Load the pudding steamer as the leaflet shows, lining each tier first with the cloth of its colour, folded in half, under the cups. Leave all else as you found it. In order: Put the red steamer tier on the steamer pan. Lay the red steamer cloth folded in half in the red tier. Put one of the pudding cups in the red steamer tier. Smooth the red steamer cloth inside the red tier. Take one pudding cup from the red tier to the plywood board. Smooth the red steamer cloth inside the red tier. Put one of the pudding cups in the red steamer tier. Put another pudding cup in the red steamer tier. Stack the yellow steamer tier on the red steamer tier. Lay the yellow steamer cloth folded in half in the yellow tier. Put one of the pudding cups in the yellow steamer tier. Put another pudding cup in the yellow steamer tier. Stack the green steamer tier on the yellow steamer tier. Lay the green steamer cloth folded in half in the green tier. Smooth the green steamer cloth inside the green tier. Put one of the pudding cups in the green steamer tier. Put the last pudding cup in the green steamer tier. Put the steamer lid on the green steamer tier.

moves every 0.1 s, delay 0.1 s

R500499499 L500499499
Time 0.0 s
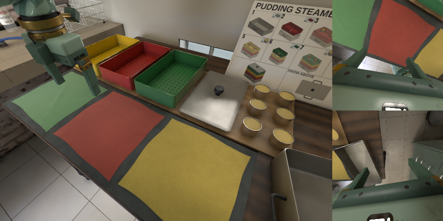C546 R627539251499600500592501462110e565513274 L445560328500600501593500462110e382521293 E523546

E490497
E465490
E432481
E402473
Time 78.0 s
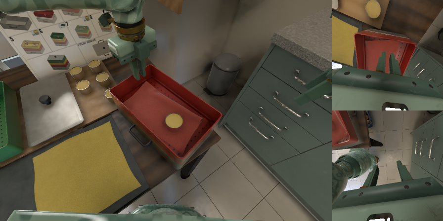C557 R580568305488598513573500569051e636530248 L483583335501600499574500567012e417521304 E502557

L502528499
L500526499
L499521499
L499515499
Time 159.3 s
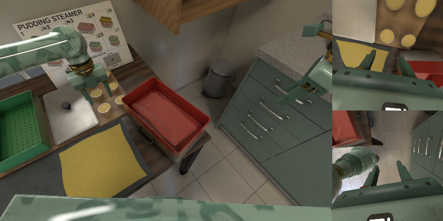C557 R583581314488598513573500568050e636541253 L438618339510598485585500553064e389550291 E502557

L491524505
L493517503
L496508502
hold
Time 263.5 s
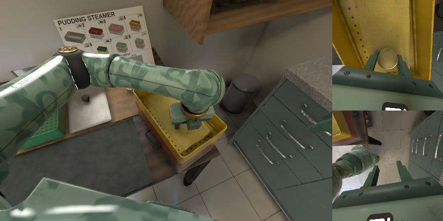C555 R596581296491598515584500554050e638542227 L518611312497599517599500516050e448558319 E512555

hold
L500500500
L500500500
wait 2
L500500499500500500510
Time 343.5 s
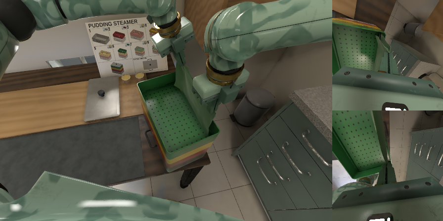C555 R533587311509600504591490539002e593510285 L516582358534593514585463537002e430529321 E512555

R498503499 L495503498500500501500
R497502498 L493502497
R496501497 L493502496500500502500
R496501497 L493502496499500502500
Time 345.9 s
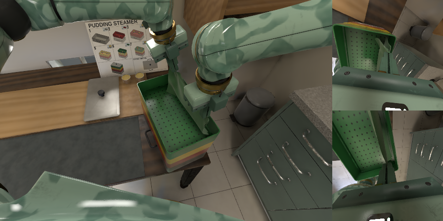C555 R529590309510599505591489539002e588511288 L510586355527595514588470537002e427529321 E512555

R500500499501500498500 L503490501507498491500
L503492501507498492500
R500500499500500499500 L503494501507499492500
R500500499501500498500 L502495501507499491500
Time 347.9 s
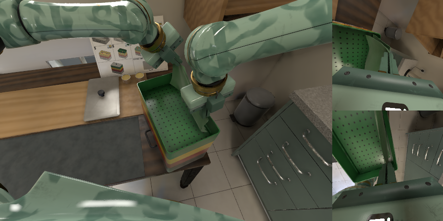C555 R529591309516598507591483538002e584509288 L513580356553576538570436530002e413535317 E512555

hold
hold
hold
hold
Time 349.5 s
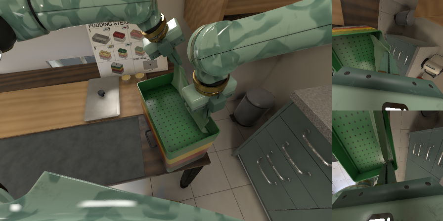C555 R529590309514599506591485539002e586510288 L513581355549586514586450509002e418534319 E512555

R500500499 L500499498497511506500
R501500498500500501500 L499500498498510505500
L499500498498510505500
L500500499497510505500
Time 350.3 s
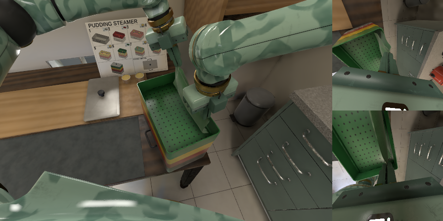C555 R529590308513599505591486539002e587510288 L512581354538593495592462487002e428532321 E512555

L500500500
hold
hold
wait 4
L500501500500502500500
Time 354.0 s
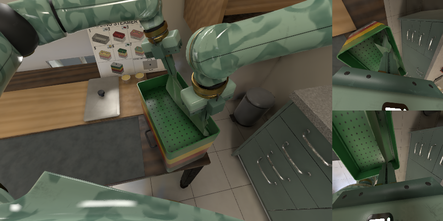C555 R528591307513599505591486539002e586510288 L508589353535593491590464477002e426537321 E512555

R497502499 L501506501501492504500
R496503498 L498506499501491504500
R496503498 L496505498501490504500
R495503498 L494503498500490504500
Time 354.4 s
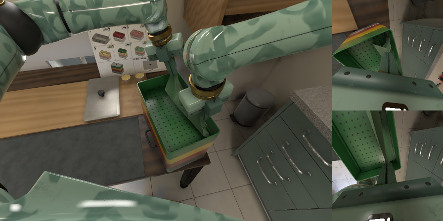C555 R526592307513599505591486539002e584510289 L509592354531595496594469486002e428537322 E512555

R495503497 L493503498500490504500
R495502497 L493503498500490504500
R495502498 L493503497500489503500
R495503498 L493503497500489503500
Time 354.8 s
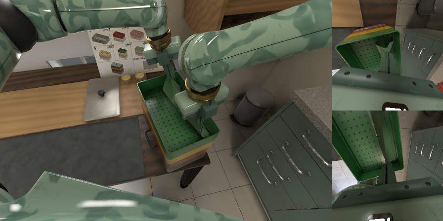C555 R524593306513599505591486539002e582511290 L506594353526597500597474502002e427534321 E512555

R495504497 L493503497500490504500
R494504497 L493504497500490504500
R494505497 L493505497500490503500
R494505497 L492505497499490503500e499493499
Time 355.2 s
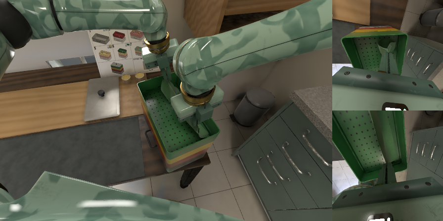C555 R522595305513599505591486539002e580512291 L503595352520598504596479517002e425532321 E512555

R494505497 L492505497499490504500
R495505498 L493504497499490503500
R496505498 L494504497500492503500
R496503498 L495503498500494502500
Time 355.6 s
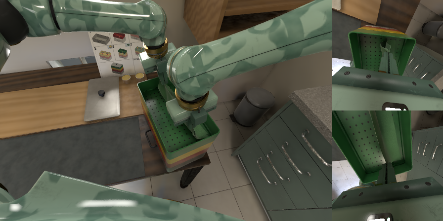C555 R520598304513599505591486539002e577514292 L500598351515599505593484532002e425531321 E512555

R497502498 L497502498499496501500
L498501498499497501500
L500500499500499501500
hold
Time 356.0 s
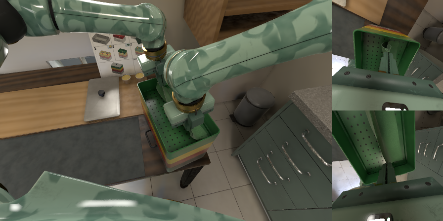C555 R518599304513599505591486539002e576514293 L498600350513599505591486539002e425530321 E512555

hold
R498501499 L498501499
R497503498 L496503498
R495506497 L495506497
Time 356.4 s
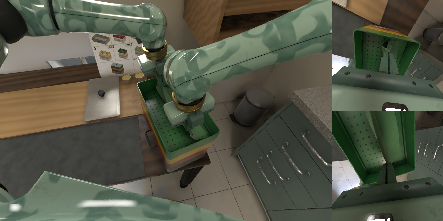C555 R518600304513599505591486539002e575514293 L498600350512599505591487539002e425530321 E512555

R494507497 L494507497
R494508497 L493507497
R494508497 L493508497
R494507497 L494508496
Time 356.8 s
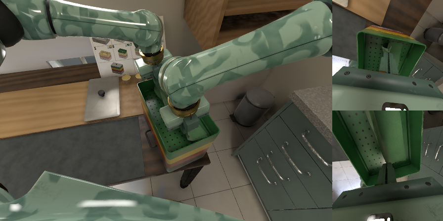C555 R516603303513599505591486539002e573516294 L496603349512599506591487539002e423531320 E512555

R494508497 L494508497
R494509497 L494508497
R495509497 L494508497
R495509497 L494508497
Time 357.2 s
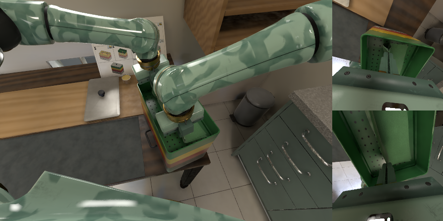C555 R513607302513599505591486539002e570519295 L493607348512599505591487539002e420533320 E512555

R495509497e497511503 L495509497
R496509497e496509502 L495509497
R496509498e497508502 L495508498
R496508498e496505501 L495506498
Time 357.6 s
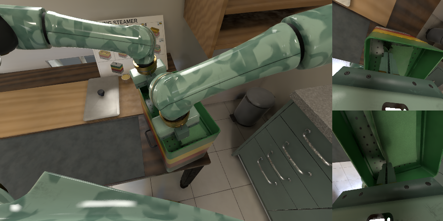C555 R511610300513599505591486539002e567522296 L491610346512599505591487539002e418535319 E512555

R497508497e496506502 L495508497
R498505499 L497504498
R499504499 L497504498
R499500500
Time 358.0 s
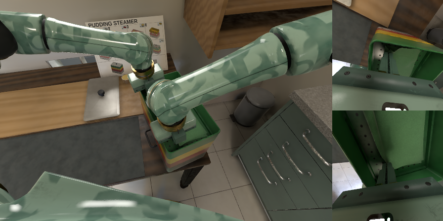C555 R510613300513599505591486539003e566524297 L489613345512599505591487539002e416537319 E512555

L500500499
hold
hold
hold
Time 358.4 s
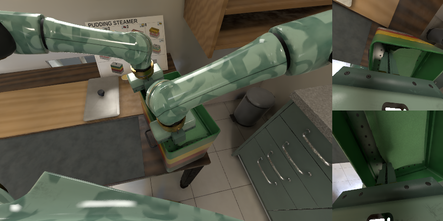C555 R509614300513599505591486539003e565525297 L488613345512599506591487539002e416537319 E512555

hold
R499500499501500500506 L499500499500500499510
R498500499500500500511 L499500499500500499512
L498500499
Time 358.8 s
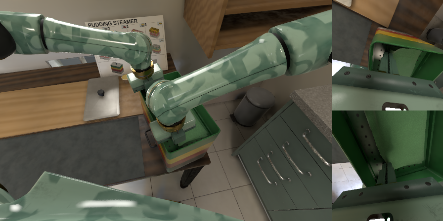C555 R509614300513599506591486539004e565525296 L488613345513599505591486539002e416537318 E512555

R499499499 L498499499500500501500
R499499498500500502500 L499498499500500502500
R498498499499500503500 L499497499499500503500
R498496499498500504500 L498497498498500504500
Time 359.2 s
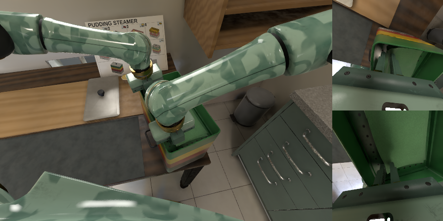C555 R508614299512599505591487539014e565525296 L488613345512599505591487539014e416537318 E512555

R498495499498500505500 L498496498498500505500
R499494499499500504500 L498494499498500504500
R499493499499500503500 L499493500499500503500
R499492499499500503500 L499493499499500503500
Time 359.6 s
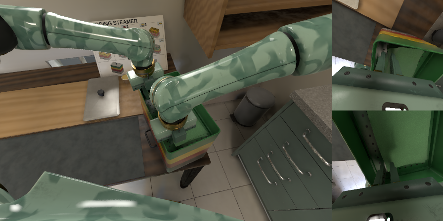C555 R508612299506600503592494539014e569525296 L487611345506600502592494539014e418534319 E512555

R499492499499500503500 L499493499499500503500
R500492499499500503500 L500492500499500503500
R500492500499500502500 L500492500499500502500
R501493500499500501500 L501493500
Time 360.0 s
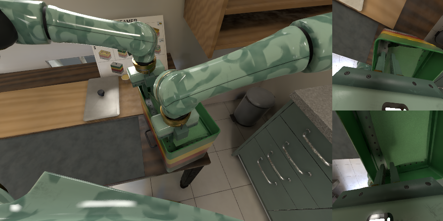C555 R507608299501600501592499539014e573524296 L486608345501600501592498539014e420532320 E512555

R501494500 L501493500
R500494500 L501494500500500501500
R500495500 L500495499
R500493500 L500493499
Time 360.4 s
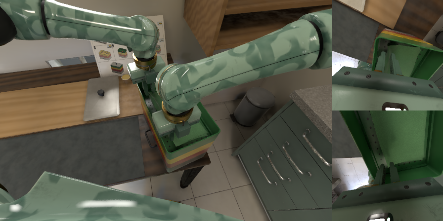C555 R508605299500600500592500539014e574522295 L487605345500600501592500539014e421530320 E512555

R500489499 L500489500
R500483499 L500483500
R500479499 L500479499
R500479499 L500479499
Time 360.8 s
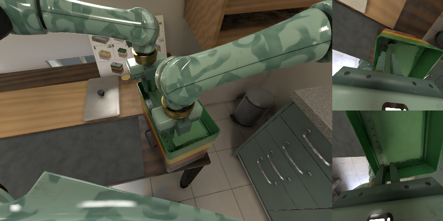C555 R508600299500600500592500539014e574519294 L487600345500600500592500539014e421527319 E512555

R500481500 L500482499
R500486500 L500486500
R500490500 L500490500
L500494500
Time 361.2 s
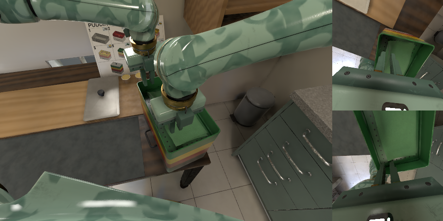C555 R508592299500600500592500539014e575513292 L487592345500600501592500539014e420523318 E512555

R500498500
hold
hold
R505495500 L502504501500500500497
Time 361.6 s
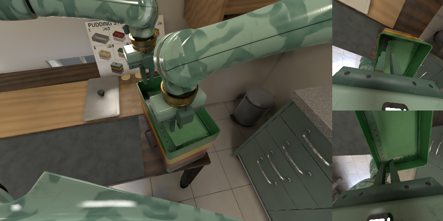C555 R508591299500600500592500539014e575513292 L487591345500600500592500539014e420522318 E512555

R511489501 L504509503500500500494
R519486502500501501500 L506514505
R524486503500502500503 L507518506500500500494
R528488502499503500500 L508520507
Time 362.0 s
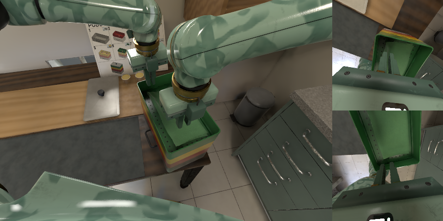C555 R514586300500600501592500538014e581510290 L489596347500600500592500539000e423524319 E512555

R530492500499505500500 L507519506
R532496500500506500500 L505518505
R532499499500507499500 L502516503
R532500499500507499500 L500513501
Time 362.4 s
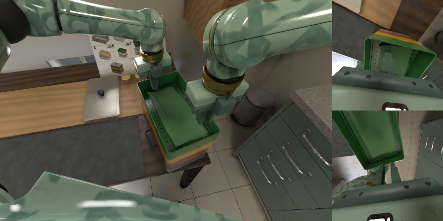C555 R527584301499600500595501531017e593508284 L491605349500600500592500539000e427530321 E512555

R533500499500507499503 L499509500
R533499499500507500500 L499505499
R533499499500507500500 L498503498
R533500499500507499500 L497504498
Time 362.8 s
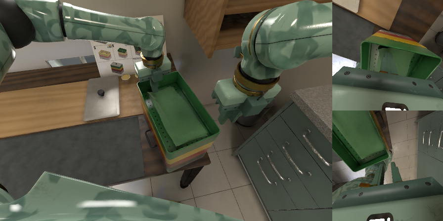C555 R542584300499600500598501520020e605509276 L491608349500600500592500539000e427533321 E512555

R533500499500507499503 L496505498
R533500499500507500500 L495504498
R533500499499508500500 L496504498
R533499499499508499500 L496505497
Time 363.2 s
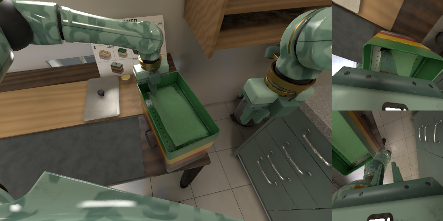C555 R557584300499600500600501509023e617510267 L489611349500600500592500539000e426534321 E512555

R533499499500507499503 L495505497
R533500499500507499500 L494504497
R533500499500507499500 L495504497
R533500499500507500500 L496503498
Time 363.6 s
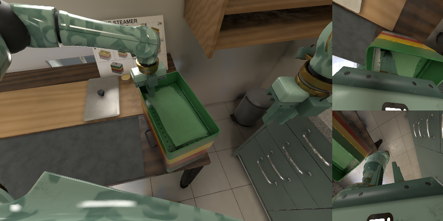C555 R572584300500600500600500498026e625513256 L487613348500600500592500539000e424535321 E512555

R533499500500507500503 L496503498
R532499499500507499500 L496502498
R532500499500507499500 L497501499
R530500499500506499500
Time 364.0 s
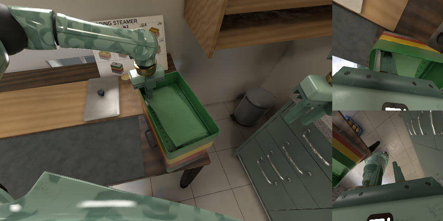C555 R586584300499600500599501487029e631517246 L485614347500600500592500539000e422535320 E512555

R526500499500506499500 L499499499
R520499500500505500500 L499495499
R513499500500503500500 L499490499
R506499499 L500484499
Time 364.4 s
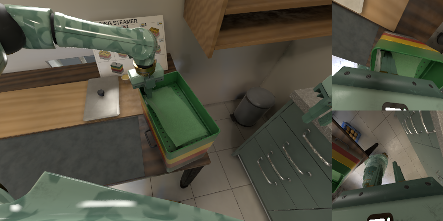C555 R597584300499600500598501479029e634520239 L485613347500600500592500539000e421535320 E512555

R502500499 L500479499
R500500500 L501477499
L501477498
L501477499
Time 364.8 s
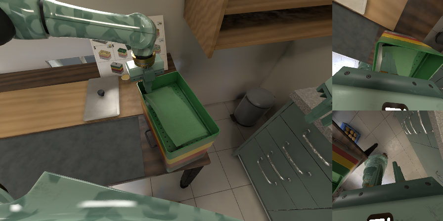C555 R598584300500600500598500479029e635521238 L485604347500600501592500539000e420530319 E512555

L502478499
L502480499
L501483499
L500486499
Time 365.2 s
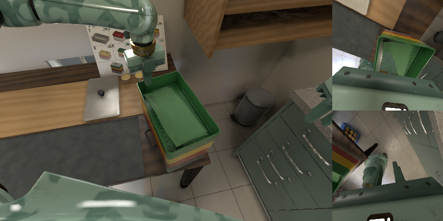C555 R598584300500600500598500479029e634521238 L486594346500600500592500539000e420524319 E512555

L500490499
hold
hold
L500500500
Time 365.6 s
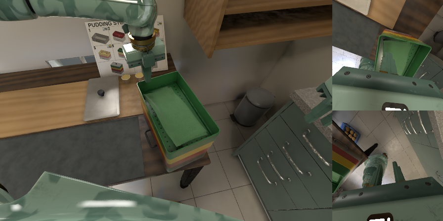C555 R598584300500600500598500479029e634521238 L486591346500600500592500539000e420522318 E512555

hold
hold
hold
R500499500
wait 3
L495498507502501501510
L489497516504501501530
R499499500 L482496525506501502500
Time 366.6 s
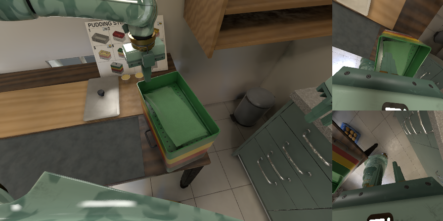C555 R598584300500600500598500479029e634521238 L485591347499600501592500539002e420522318 E512555

L477496530507502503506
L473498531507502503500
L470500530507501503507
L469501528506500502500
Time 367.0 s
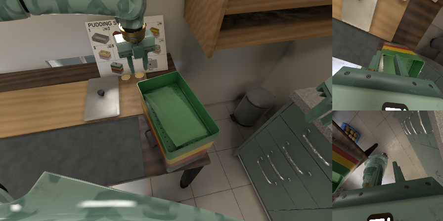C555 R598584300500600500598500479029e634521238 L476590360496599511593500537036e416523317 E512555

L468501527506500502507
L468502526506500502500
L468502526506500502506
L468502527507500503500e491503496
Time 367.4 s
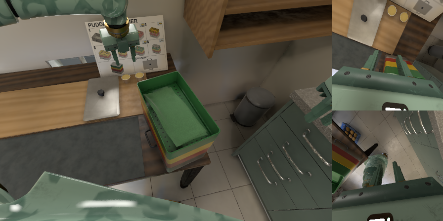C555 R598584300500600500598500479029e634521238 L461590372492598519593500536050e410526315 E512555

L468502526506501503505
L471502524506501502500
L475502521505500501503
L480501516504500501500
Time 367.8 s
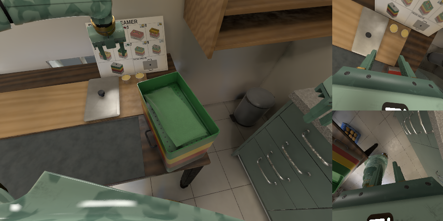C555 R598584300500600500598500479029e634521239 L448592384489595528593500536061e407529314 E512555

L486500511503500501500
L493499505502500501500
hold
hold
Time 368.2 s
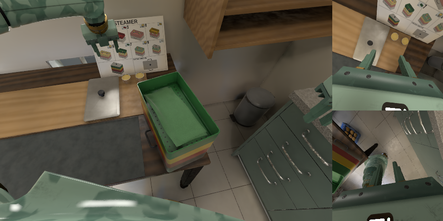C555 R598584300500600500598500479029e634521239 L441593389488594532593500536064e405531313 E512555

hold
B499506493
B497517482
B495528471
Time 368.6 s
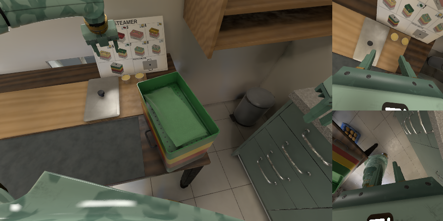C555 R597585300500600500598500479029e634521239 L441593389487594532593500536064e404531313 E512555

B494536463
L498500500 B494541459
B494542458
B495538461
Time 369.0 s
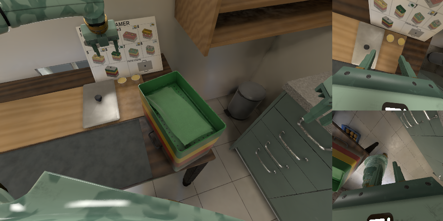C555 R598584300500600500598500479029e635521239 L441593389488594532593500536064e405531314 E512555

B496531468
B497520479
B498509491
hold
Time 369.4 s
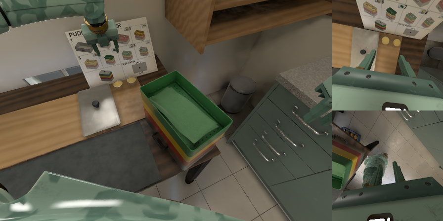C555 R598584300500600500598500479029e635521238 L441593389488594532593500536064e406531313 E512555

hold
hold
hold
R500502500 L500502500
